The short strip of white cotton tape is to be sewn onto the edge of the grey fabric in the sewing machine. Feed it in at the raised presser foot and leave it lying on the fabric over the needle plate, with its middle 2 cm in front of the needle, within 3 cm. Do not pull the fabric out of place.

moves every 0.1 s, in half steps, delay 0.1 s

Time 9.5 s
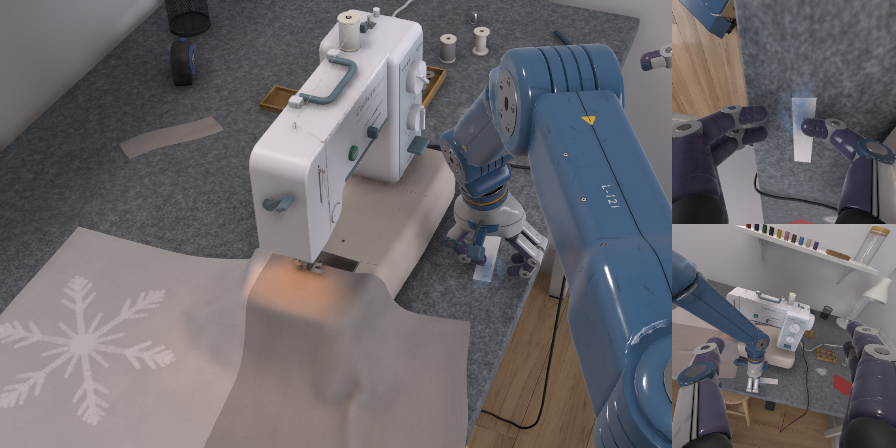C544 R582638472411529536528472592126t500425646i512574647m488574647e659559399 L546742481516598507409512539032t500525630i512477630m488477630e546627414

L496504513492488515500
L497514504492490515500
L498518498492490513500
L500520488493494509500
L503520477
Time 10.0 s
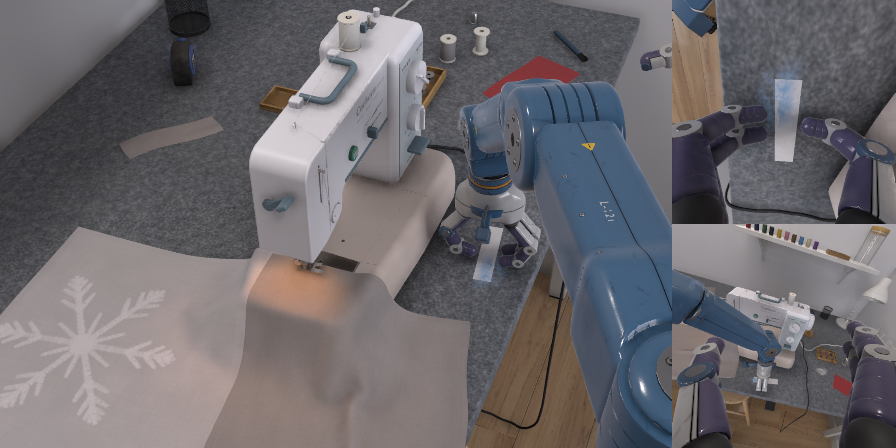C544 R582638473411529536528472592126t500425646i512574647m488574647e659559399 L544745486503600502404503529032t500525630i512477630m488477630e548640414

L504514471498500500500
hold
hold
hold
L506506467
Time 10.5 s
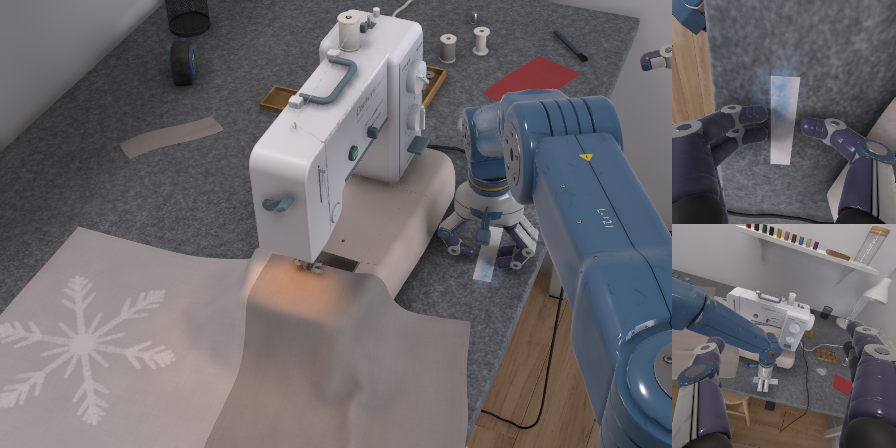C544 R582638472411529536528472592126t500425646i512574647m488574647e659559399 L543746487503600503404502529031t500525630i512477630m488477630e547641414

L506508467
hold
L505508465
hold
L507510465
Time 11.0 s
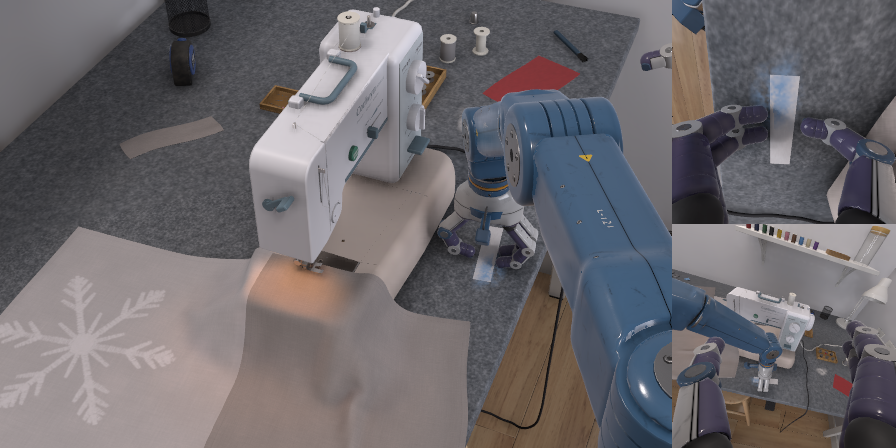C544 R582638472411529536528472592126t500425646i512574647m488574647e659559399 L543747487503600503404502529031t500525629i512477630m488477630e547641414

hold
hold
hold
Lt500495500i500504500m500505500
hold
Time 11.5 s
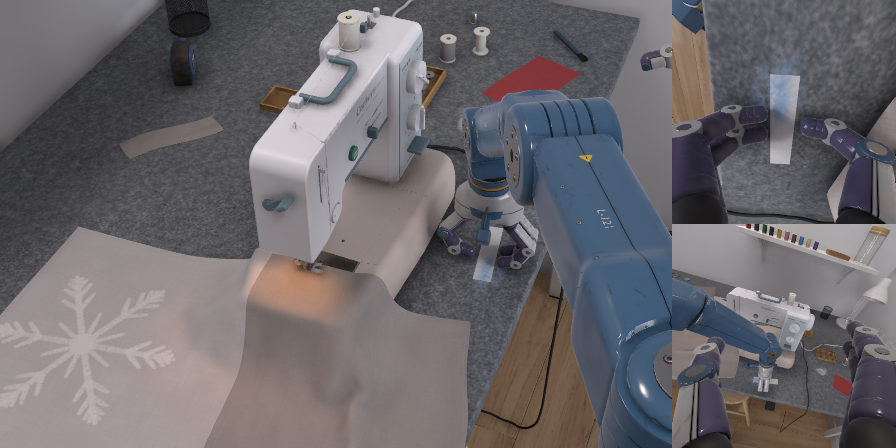C544 R582638472411529536528472592126t500425646i512574647m488574647e659559399 L543747487503600503404502529030t500524629i512477630m488477630e548641414

L505508463i500504500m500505500
Lt500497500i500504500m500505500
L505508465i500504500m500505500
Lt500498500i500504500m500505500
Lt500497501i500504501m500505501
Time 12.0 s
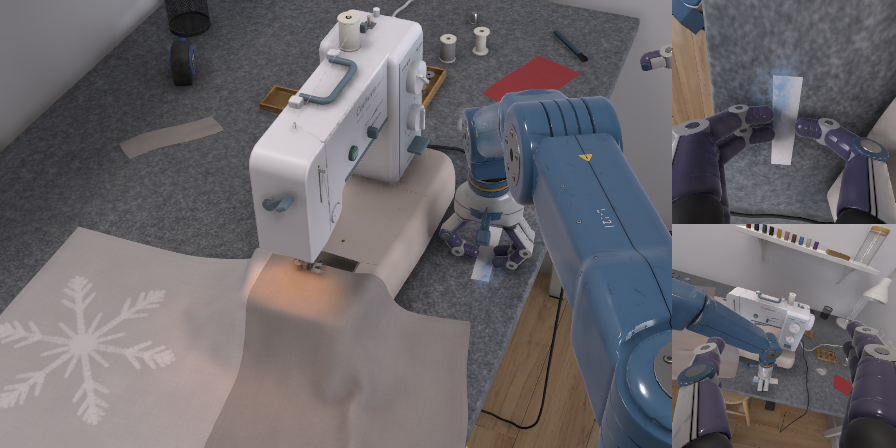C544 R582638472411529536528472592126t500425646i512574647m488574647e659559399 L543747487503600503404502529017t500519629i512484630m488485630e547641414

Lt500497501i500504501m500505501
L507510465t500496501i500504501m500505500
Lt500496500i500505500m500506499
L507510465t500496500i500505500m500506499
L505508465t500496500i500505500m500505500
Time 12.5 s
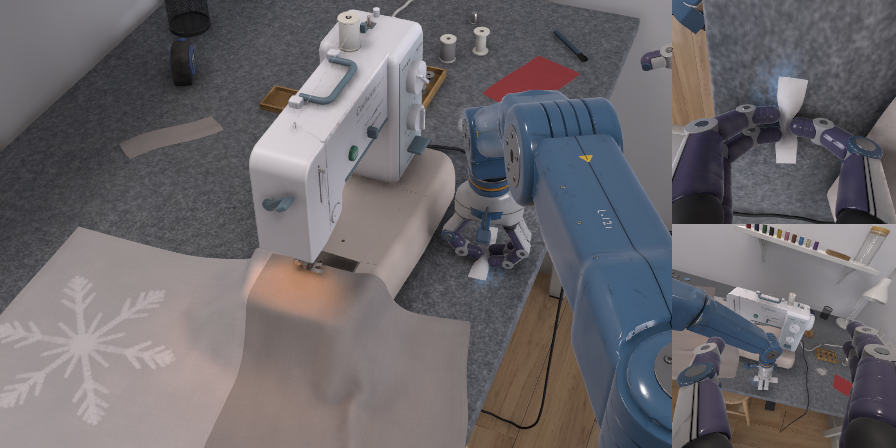C544 R582638472411529536528472592126t500425646i512574647m488574647e659559399 L543747487503600503404502529004t500513629i512490630m488493630e547641414

L505508465t500496500i500504500m500505500
Lt500496500i500504500m500505500
Lt500496500i500504500
Lt500496501i500504501
Lt500496500i500504500
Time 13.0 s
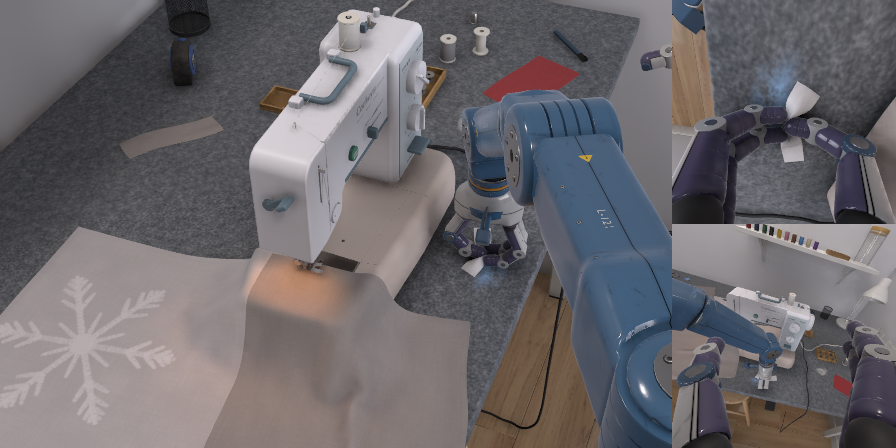C544 R582638472411529536528472592126t500425646i512574647m488574647e659559399 L543747487503600503404502529000t500509630i512496630m488497631e547641414

Lt500499499i500501500m500502499
Lt500497498i500502499m500504498
hold
Li500502499m500504498
hold
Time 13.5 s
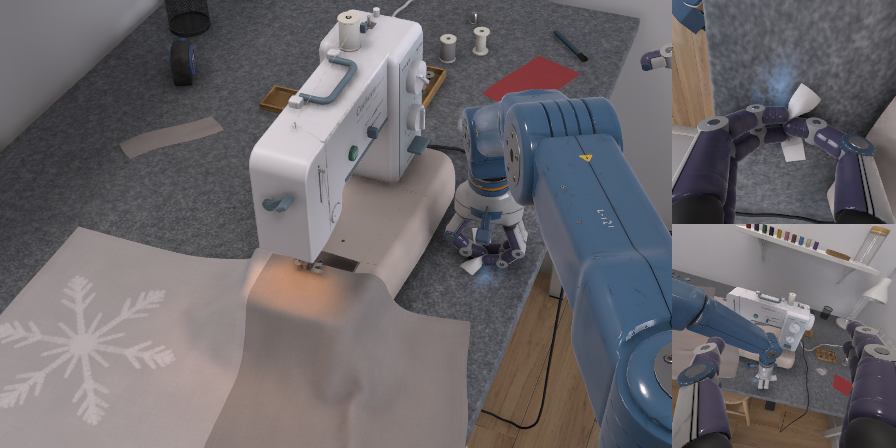C544 R582638472411529536528472592126t500425646i512574647m488574647e659559399 L543747487503600503404502529000t500508630i512497631m488497631e547641414

hold
hold
hold
hold
L505502465
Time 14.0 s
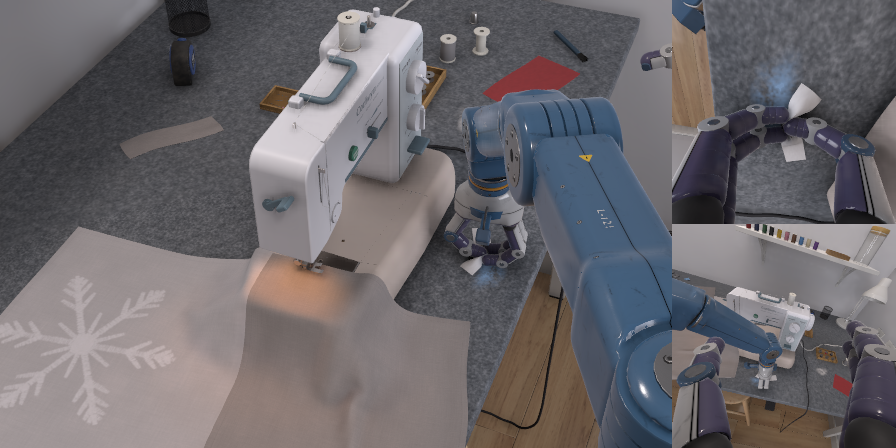C544 R582638472411529536528472592126t500425646i512574647m488574647e659559399 L543747487503600503404502529000t500508630i512497631m488497631e547641414

L505496465
L506486467
L506478467
L504466467498500498500
L502460467498500498500
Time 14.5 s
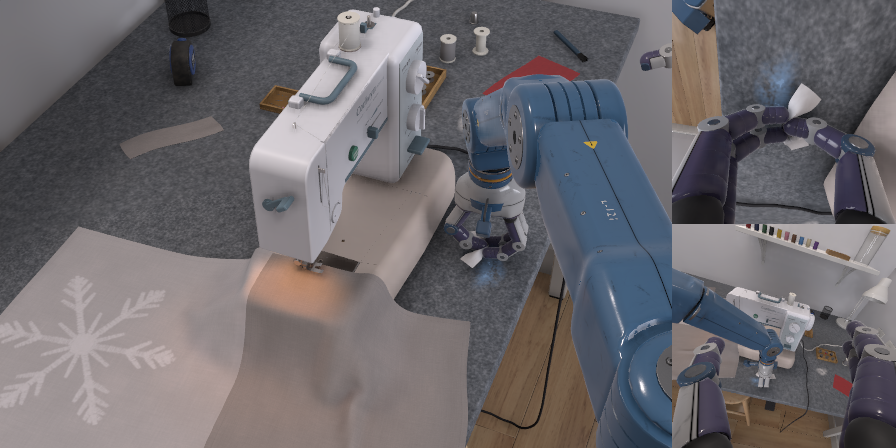C544 R582638473411529536528472592126t500425646i512574647m488574647e659559399 L543741487503600504404502529000t500508630i512497631m488497631e548633415

L502472469
hold
hold
hold
hold
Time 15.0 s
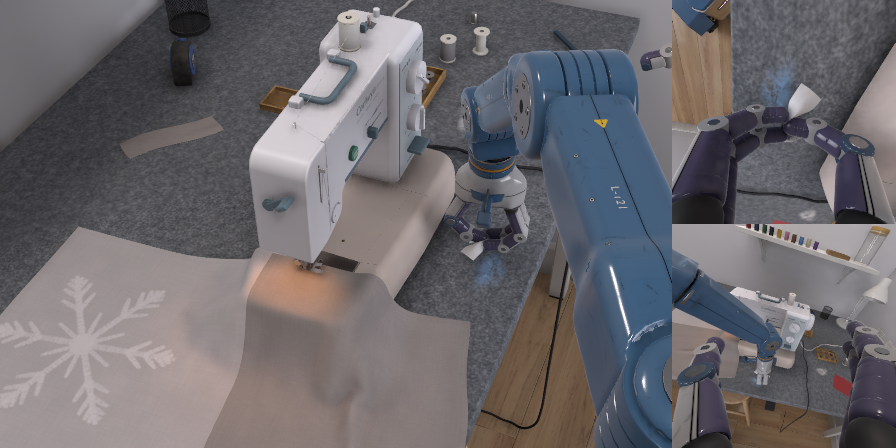C544 R582638473411529536528472592126t500425646i512574647m488574647e659559399 L543737485503600503404502529000t500508630i512497631m488497631e549628414

hold
hold
L504500483
hold
hold
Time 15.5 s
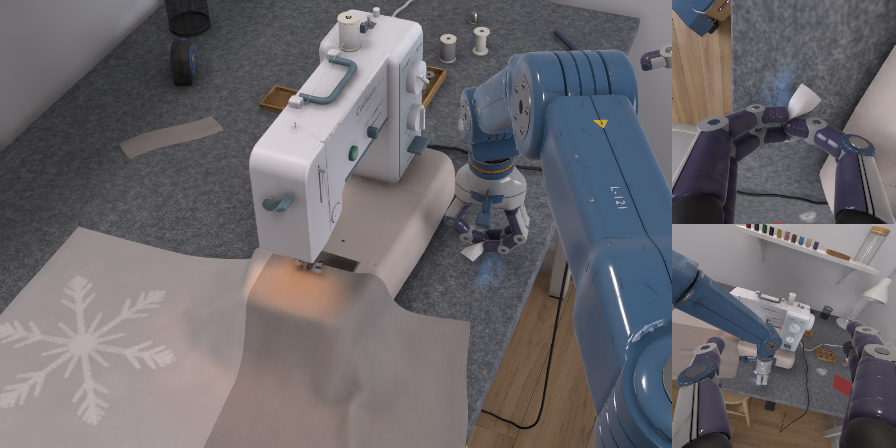C544 R582638473411529536528472592126t500425646i512574647m488574647e659559399 L543737485503600503404502529000t500508630i512497631m488497631e549628414

hold
hold
hold
L497466478502486502500
L487438465504470503500
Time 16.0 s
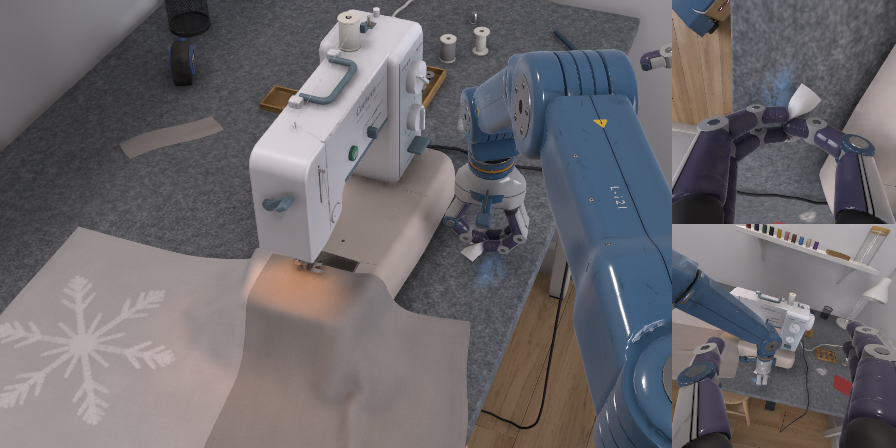C544 R582638473411529536528472592126t500425646i512574647m488574647e659559399 L542735484502600504403501525000t500508630i512497631m488497631e549625414

L478426459505464505500
L474432457503464506500
L466440458503462504500
L458448457503462504500
L452456456503462504500
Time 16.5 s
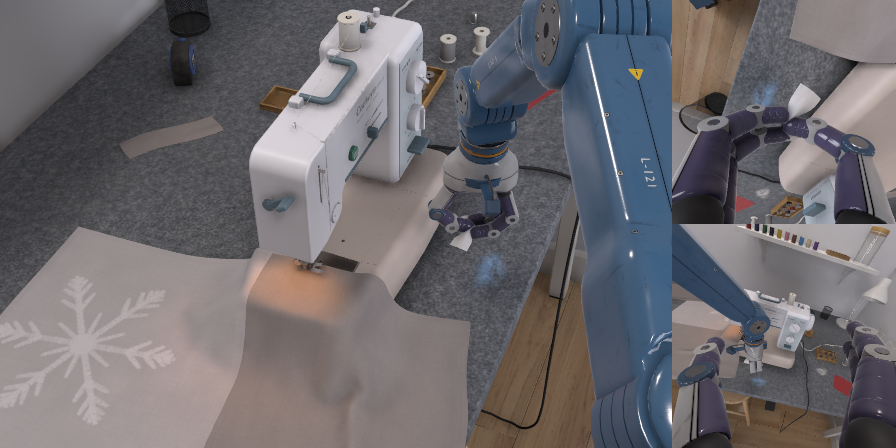C544 R582638473411529536528472592126t500425646i512574647m488574647e659559399 L533719474496600507400496492000t500508630i512497631m488498631e550603408

L448462457503462506500
L444468457503462506500
L442476459501462506500
L438484462503462506500
L435490466503462506500
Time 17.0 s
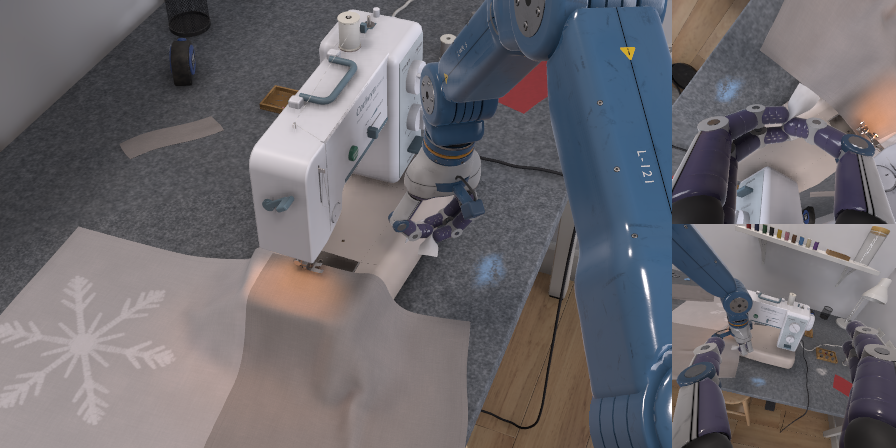C544 R582638472411529536528472592126t500425646i512574647m488574647e659559399 L518712464489599507409493459000t500508630i512497631m488498631e543594403

L434498473503462506500
L433504479503464506500
L425516486501468506500
L424526492501476504500
L449530495501486504500
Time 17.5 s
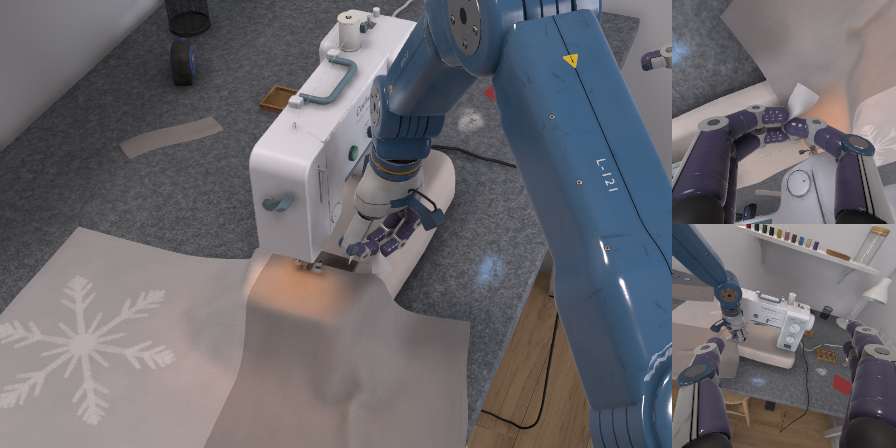C544 R582638472411529536528472592126t500425646i512574647m488574647e659559399 L499715460484599505425491434000t500508630i512497631m488498631e529596401

L481526496
L501522496500500500500
L509520495500500498500
L515516490497500496500
L518514487497500492500
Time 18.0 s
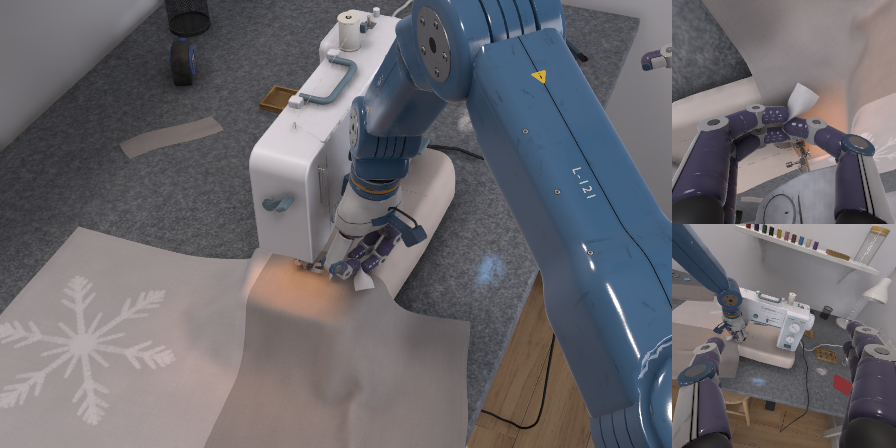C544 R582638472411529536528472592126t500425646i512574647m488574647e659559399 L498721459485599504427491432000t500508630i512497631m488498631e526601403

L520514487497500490500
L520516487495498491500
L518516487495498491500
L517514490497500490500
L511510492497502492500
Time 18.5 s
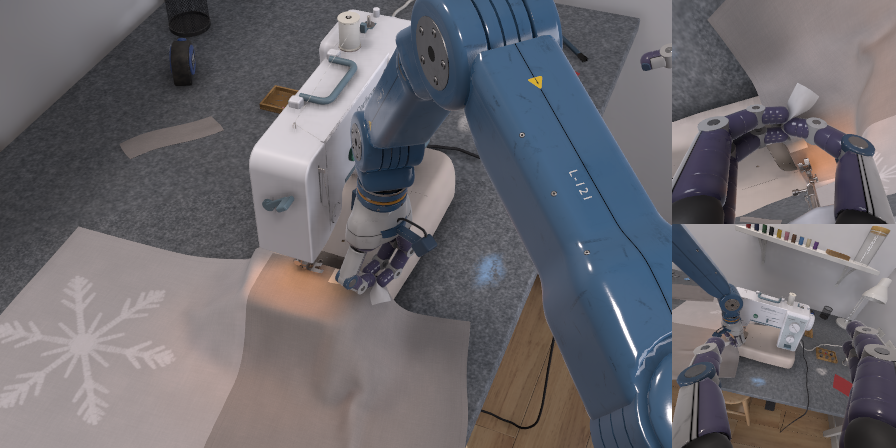C544 R582638473411529536528472592126t500425646i512574647m488574647e659559399 L503726457493600500427495432000t500508630i512497631m488498631e526604404

L505506493
L503502494500500498500
L501500496
hold
hold
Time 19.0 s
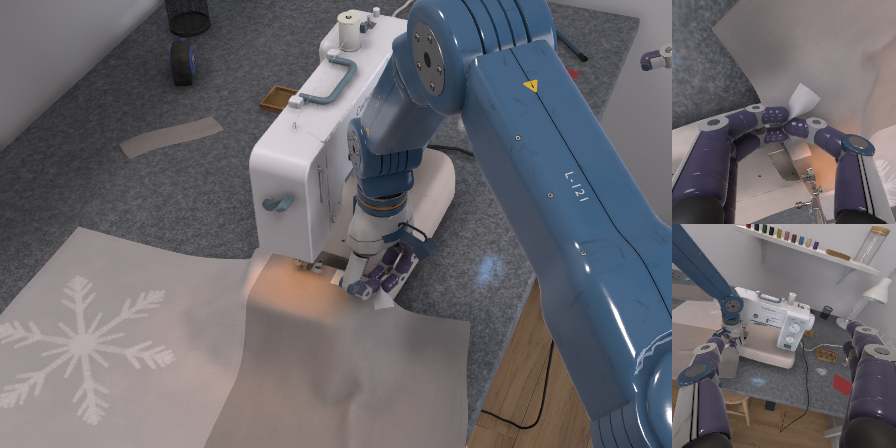C544 R582638472411529536528472592126t500425646i512574647m488574647e659559399 L503727457495600499426496433000t500508630i512497631m488498631e526605404

hold
L496498499
L490496501498500502500
L484496504
L482498504
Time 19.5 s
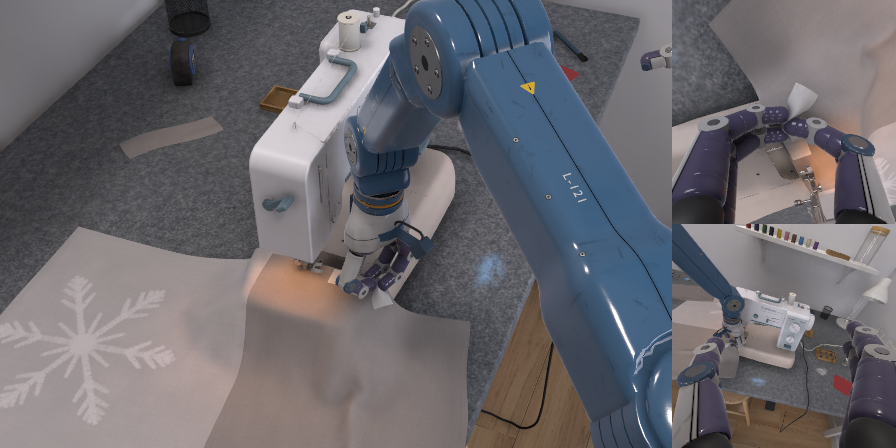C544 R582638472411529536528472592126t500425646i512574647m488574647e659559399 L502727458495600498426495433000t500508630i512497631m488498631e525606404

L481498507
L481498507502498502500
L483496506505498509500
L485496506508496515500
L487494506509496519500
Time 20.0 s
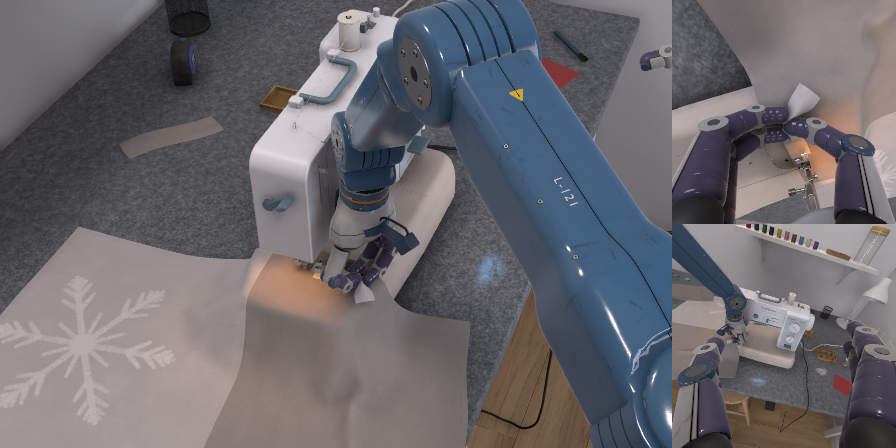C544 R582638473411529536528472592126t500425646i512574647m488574647e659559399 L496727461490599501428493431000t500508630i512497631m488498631e524607404

L488496502508496517500
L488496500508496515500
L490496499506496513500
L492496499505498509500
L496496499
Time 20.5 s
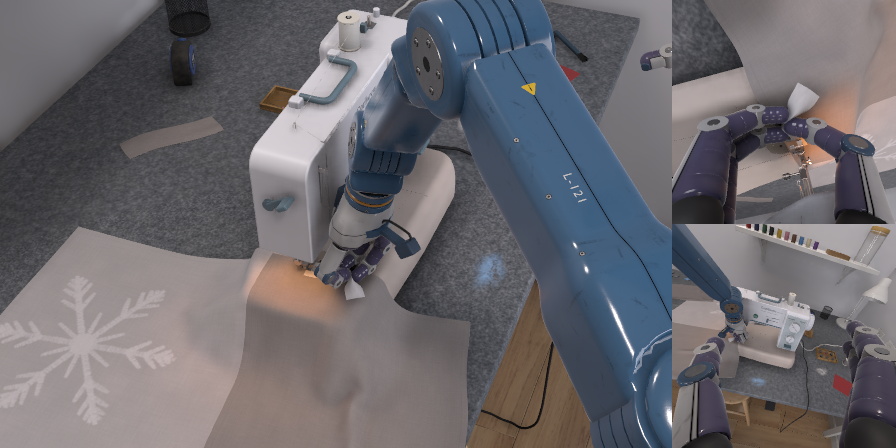C544 R582638473411529536528472592126t500425646i512574647m488574647e659559399 L493726462478597506431489429000t500508630i512497631m488498631e526606405

L497496496503500504500
hold
hold
L501498496
hold
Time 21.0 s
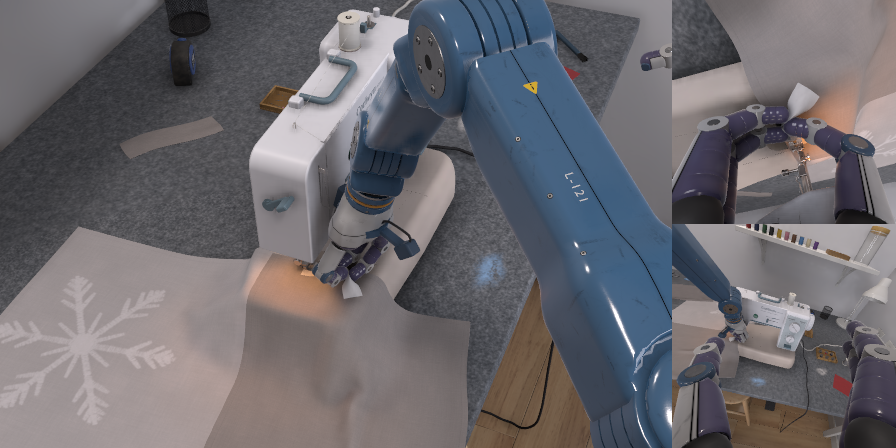C544 R582638473411529536528472592126t500425646i512574647m488574647e659559399 L493726462477597507431489429000t500508630i512497631m488498631e526606405

hold
hold
Lt500498498i500501499m500503498
Lt500503499i500495500m500495499
Lt500510499i500486500m500486499
